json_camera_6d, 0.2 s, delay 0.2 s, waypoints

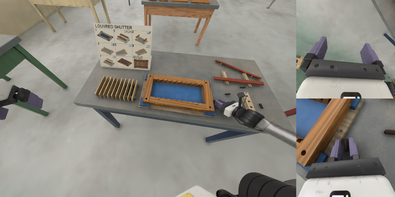R 465 28 651, -36 -43 83, 91 -36 21, 21. L -423 31 326, 0 50 86, 93 -31 18, 94. Base. Head -21 60. Camera 588, 0 -50 -87
{"right": {"position": [0.465, 0.028, 0.651], "rotation": [-0.210, -0.826, -0.524, 0.908, -0.363, 0.209], "gripper": 0.021}, "left": {"position": [-0.423, 0.031, 0.326], "rotation": [-0.358, -0.807, 0.470, 0.934, -0.310, 0.179], "gripper": 0.094}, "base": [0.000, 0.000, 0.000], "head": [-0.364, 1.046]}

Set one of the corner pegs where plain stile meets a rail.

{"right": {"position": [0.465, 0.027, 0.651], "rotation": [-0.212, -0.825, -0.524, 0.907, -0.366, 0.210], "gripper": 0.009}, "left": {"position": [-0.424, 0.031, 0.326], "rotation": [-0.358, -0.807, 0.470, 0.934, -0.310, 0.179], "gripper": 0.094}, "base": [0.000, 0.000, 0.000], "head": [-0.363, 1.046]}
